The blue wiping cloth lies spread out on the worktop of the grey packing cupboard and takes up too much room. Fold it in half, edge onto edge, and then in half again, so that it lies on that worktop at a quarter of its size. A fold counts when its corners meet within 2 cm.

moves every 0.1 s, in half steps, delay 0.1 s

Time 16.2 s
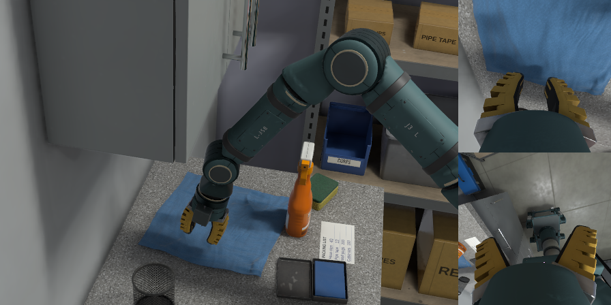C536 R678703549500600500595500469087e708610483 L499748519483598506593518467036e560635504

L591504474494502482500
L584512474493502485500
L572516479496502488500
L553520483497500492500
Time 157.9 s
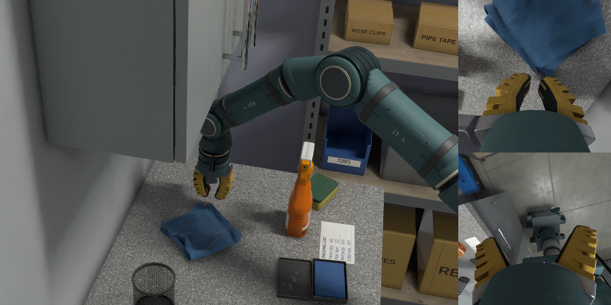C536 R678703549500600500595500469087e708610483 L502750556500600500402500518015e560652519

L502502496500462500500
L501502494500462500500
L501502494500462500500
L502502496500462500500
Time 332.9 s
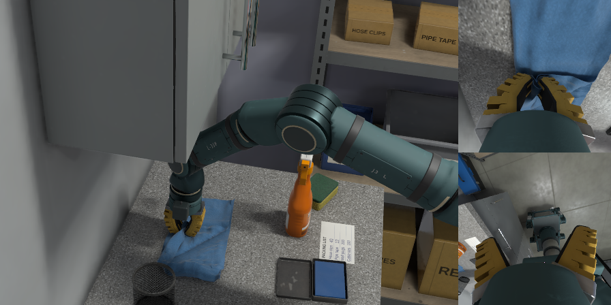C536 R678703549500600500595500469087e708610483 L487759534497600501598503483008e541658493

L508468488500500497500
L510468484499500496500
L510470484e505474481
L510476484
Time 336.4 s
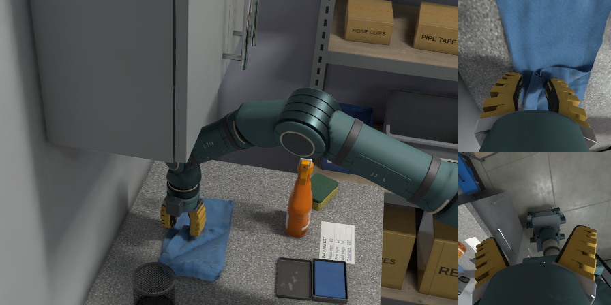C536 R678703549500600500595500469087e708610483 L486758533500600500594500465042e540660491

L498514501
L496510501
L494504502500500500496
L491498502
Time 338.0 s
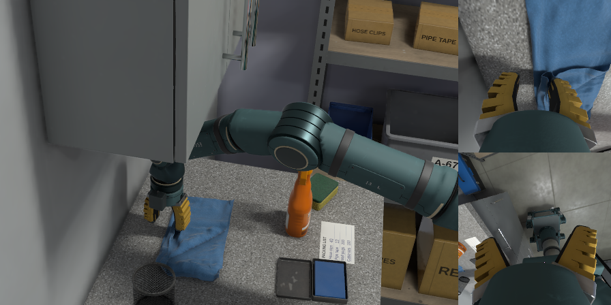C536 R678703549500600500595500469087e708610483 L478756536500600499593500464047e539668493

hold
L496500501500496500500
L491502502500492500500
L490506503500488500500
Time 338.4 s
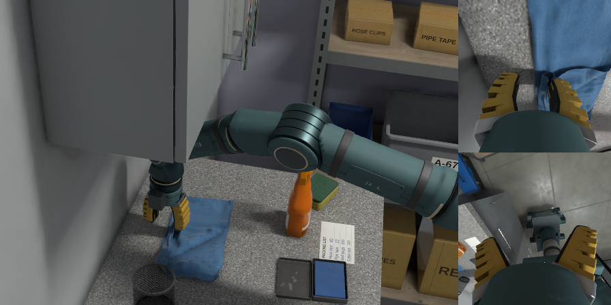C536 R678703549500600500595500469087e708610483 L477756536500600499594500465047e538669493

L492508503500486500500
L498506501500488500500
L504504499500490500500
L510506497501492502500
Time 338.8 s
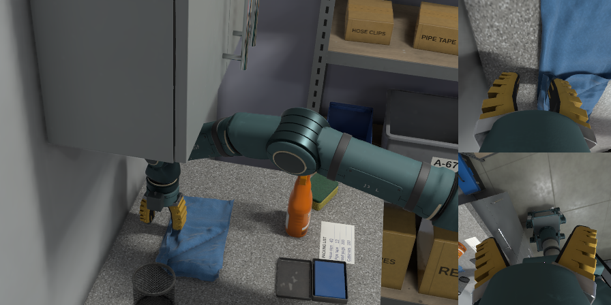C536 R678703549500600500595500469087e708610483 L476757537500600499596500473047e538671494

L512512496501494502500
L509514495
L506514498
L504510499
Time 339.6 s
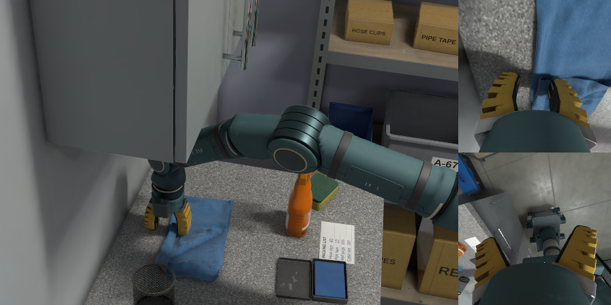C536 R678703549500600500595500469087e708610483 L478760536500600500597500478047e538670494

hold
L501498502503500513493
L504494502505500526486
L507490499508500532500
L508492497508500532482
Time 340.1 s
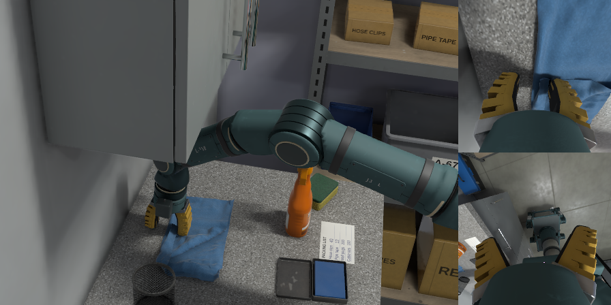C536 R678703549500600500595500469087e708610483 L478760536491600502597509478046e540665494

L506498498506500531500
L506500498507500528490
L507502499505500519500
L506502498502500509491
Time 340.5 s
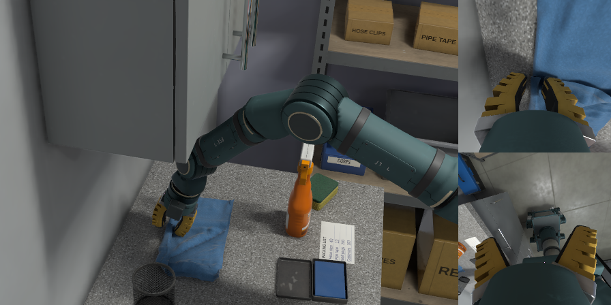C536 R678703549500600500595500469087e708610483 L480759536470595507593531479023e544655497

L504504499500500500500
L503504498
hold
L502504499500500500497
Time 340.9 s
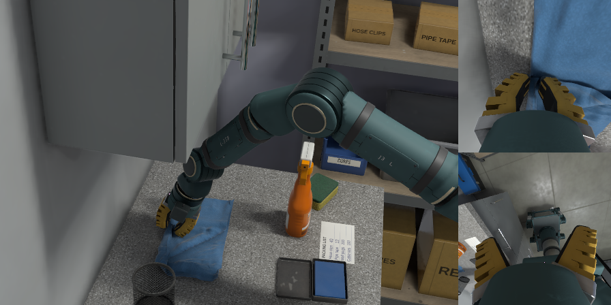C536 R678703549500600500595500469087e708610483 L481759536467594508592534479016e545653498

hold
hold
L500502500500500500492
L500502500500500500492
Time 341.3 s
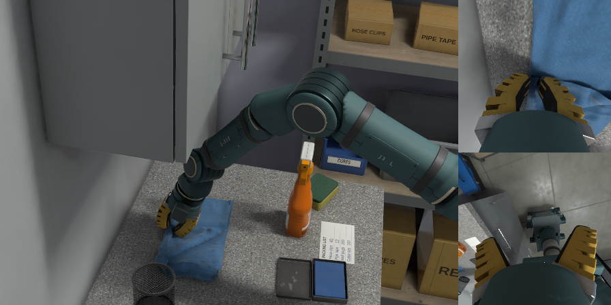C536 R678703549500600500595500469087e708610483 L481760535467594508592534479015e545653498

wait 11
L500502500
hold
hold
hold
hold
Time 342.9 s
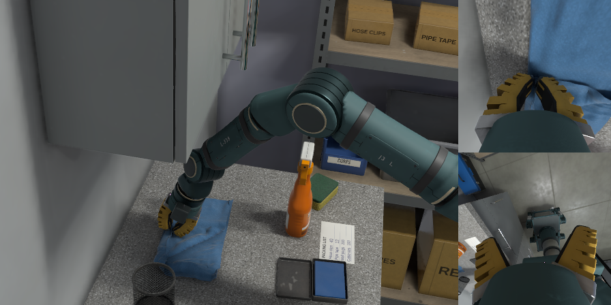C536 R678703549500600500595500469087e708610483 L481760535467594508592534479007e545653498

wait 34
L498498501
L496496501500500500517
hold
hold
hold
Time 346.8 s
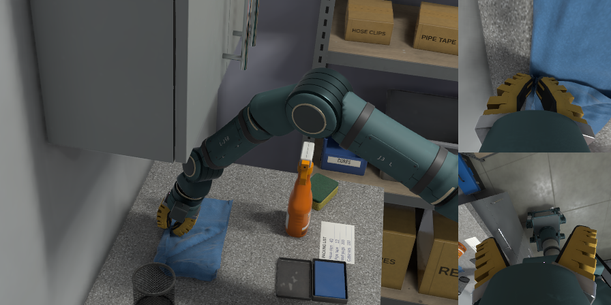C536 R678703549500600500595500469087e708610483 L480759535467594508592534479008e545653498

hold
hold
hold
L496500501
L490498503
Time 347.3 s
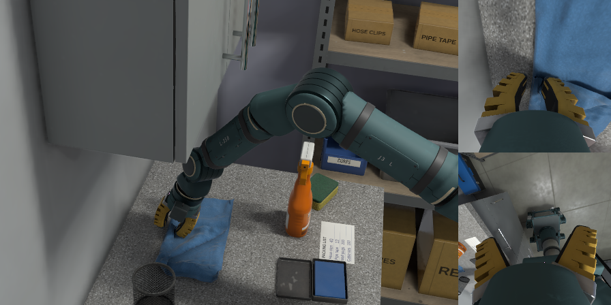C536 R678703549500600500595500469087e708610483 L480759535467594508592534479026e545653497

L487496503
L487492503
L488488504
L488488504
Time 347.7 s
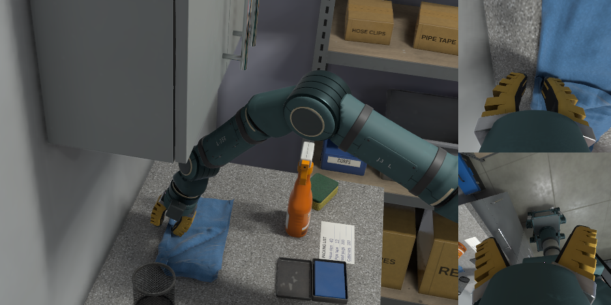C536 R678703549500600500595500469087e708610483 L478758536467594508592534479027e545654497

L485490504
L482494504
L478498505
L477504506
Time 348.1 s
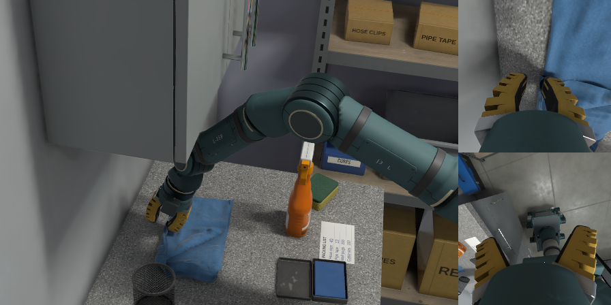C536 R678703549500600500595500469087e708610483 L475756537467594508592534479027e544655496

L478512505
L481518505
L487518503
L491514502
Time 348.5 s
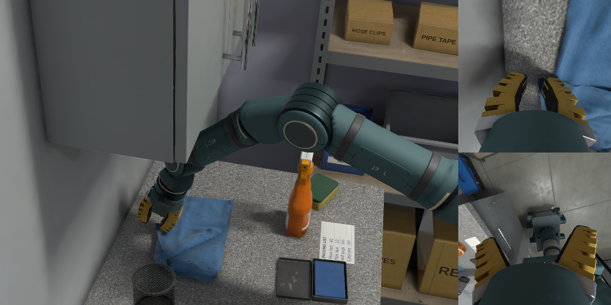C536 R678703549500600500595500469087e708610483 L471758538467594508592534479027e542660496

L494508502
L497506500
L500492500
L506478498
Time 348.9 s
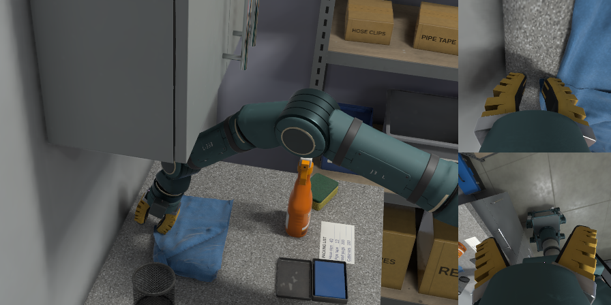C536 R678703549500600500595500469087e708610483 L470759538467594508592534479027e541663496

L519464495
L534458491499500498507
L538468493496500488500
L533482494493500475513
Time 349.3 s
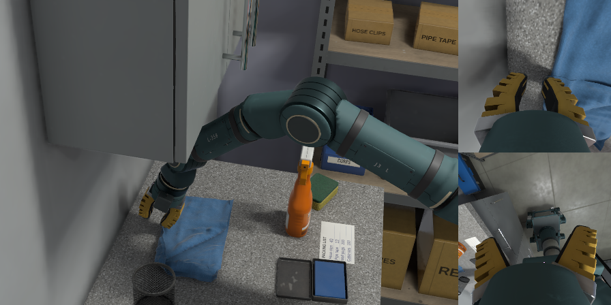C536 R678703549500600500595500469087e708610483 L473753537467594508592534479027e544655495

L522496495492500468500
L513502494494500467500e479534481
L509504498496500475500
L504502499496500485500
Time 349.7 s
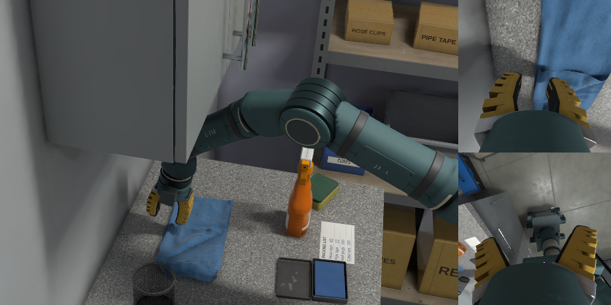C536 R678703549500600500595500469087e708610483 L478751536487599503597514478042e542656492

hold
L500500500500500497500
hold
hold
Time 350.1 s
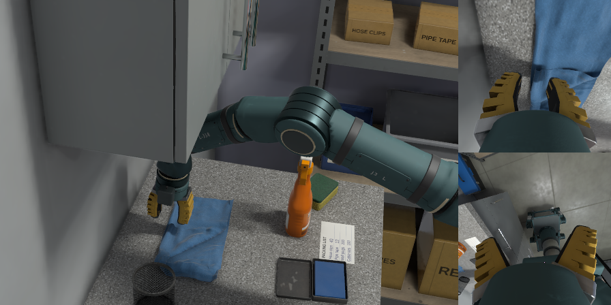C536 R678703549500600500595500469087e708610483 L479751536493600502597507478042e541659492

L499520496498496497500
L498538491498492494500
L498546491
L499536496500498497500
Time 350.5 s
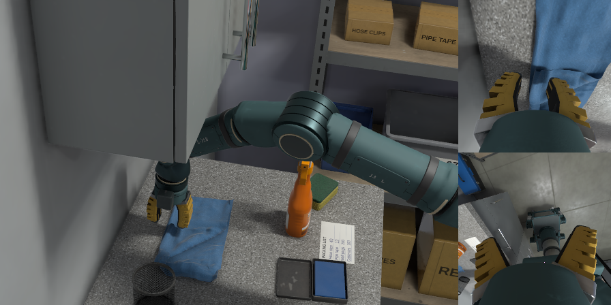C536 R678703549500600500595500469087e708610483 L479755535496600501598504480042e540663492

L500526500
L500516500
L497508502
L494504502
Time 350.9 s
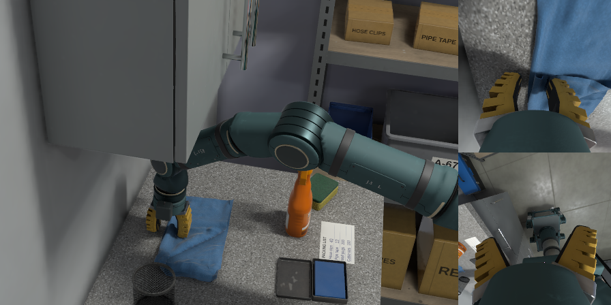C536 R678703549500600500595500469087e708610483 L479761534497600501598503481042e539667493

L491502502
L490498503
L488494504
L487492506
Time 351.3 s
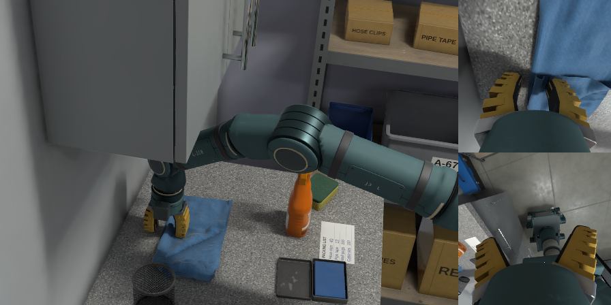C536 R678703549500600500595500469087e708610483 L477761535497600501598503481042e538669493

L487490506
L487490506
L485492504
L485494504
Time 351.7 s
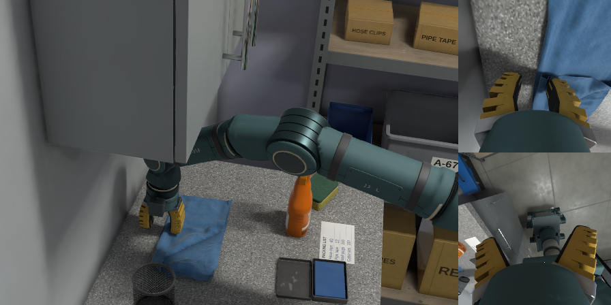C536 R678703549500600500595500469087e708610483 L474759536497600501598503481042e538671494

L488498504
L490500503
L494500502
hold
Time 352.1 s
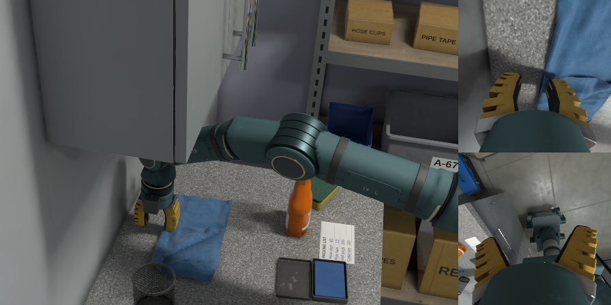C536 R678703549500600500595500469087e708610483 L472758537497600501598503481042e538675495

L498500501
hold
L500500500
hold
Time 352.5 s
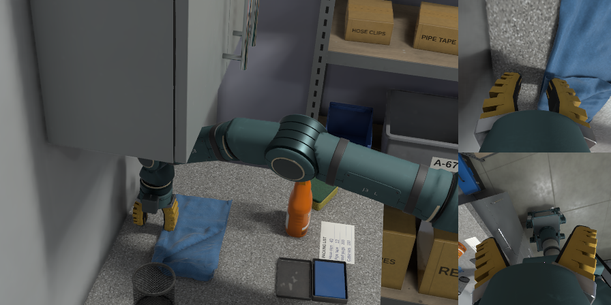C536 R678703549500600500595500469087e708610483 L471758537497600501598503481042e538675495

hold
L504490499
L510482497
L518476494
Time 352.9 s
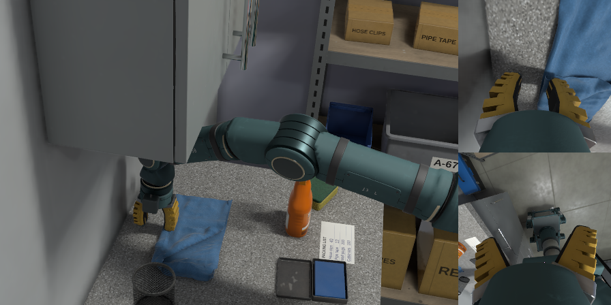C536 R678703549500600500595500469087e708610483 L472758537497600501598503481042e538674495

L525480490
L522488493
L515496493
L508500497
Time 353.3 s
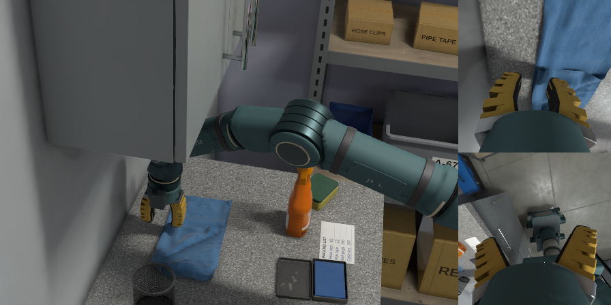C536 R678703549500600500595500469087e708610483 L476754535497600501598503481042e539665493

hold
hold
hold
L504500499500484500471
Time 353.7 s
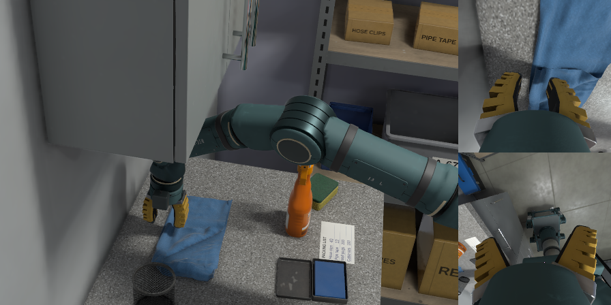C536 R678703549500600500595500469087e708610483 L477754535497600501598503481042e539664492

L509500498500470500500
L510498497499462498500
L509498495499462498500
L509500495500462497500
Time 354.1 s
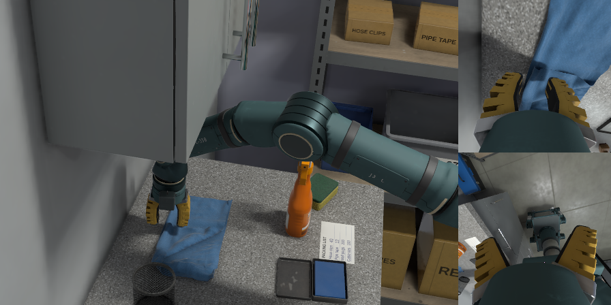C536 R678703549500600500595500469087e708610483 L478754534497600500600503502030e540663493

L510500497502462499500
L510500497500460500500
L510500497499460498500
L508500497499462498500
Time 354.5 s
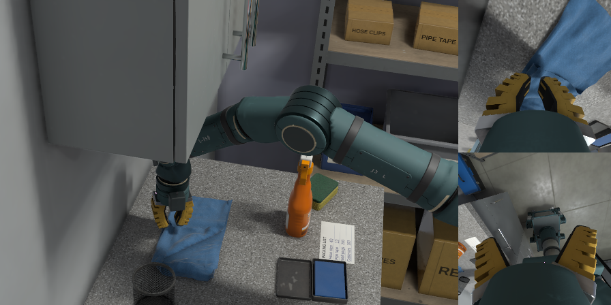C536 R678703549500600500595500469087e708610483 L481754534498600499595502530015e541660494

L509500495500462497500
L510500497502462499500
L510500497500462500500e502492499
L510500497499462498500
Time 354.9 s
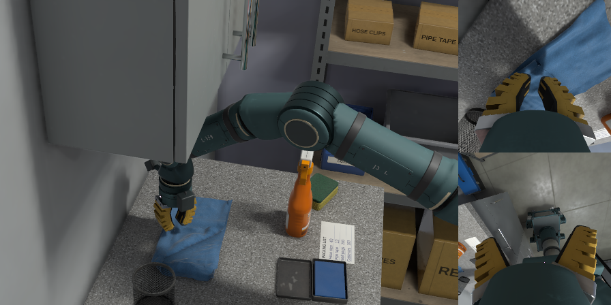C536 R678703549500600500595500469087e708610483 L483754533499600499584501555015e542658495

L509500495499462498500
L509500495500462497500
L510500497500462500500
L510504497500462500500
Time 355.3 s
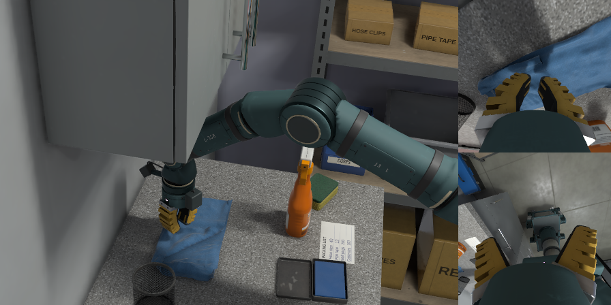C536 R678703549500600500595500469087e708610483 L484754532501600499565500576015e543657496

L509506498500462500500
L505508496500460497500
L503508498500462497500
L502510499500462497500
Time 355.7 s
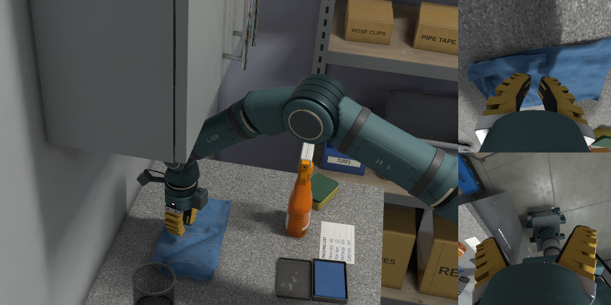C536 R678703549500600500595500469087e708610483 L486755531502600499542500591015e544656497

L503512500499464498500
L500518500500472500500
L500524500500482500500
L499526498500490500500
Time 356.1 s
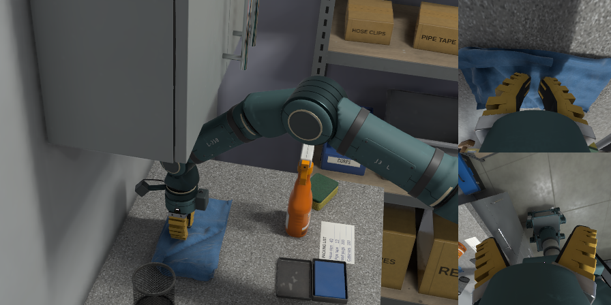C536 R678703549500600500595500469087e708610483 L486758531503600500520500598015e544658499

L500522500
L501512502
L501504502500502500497
L510502500
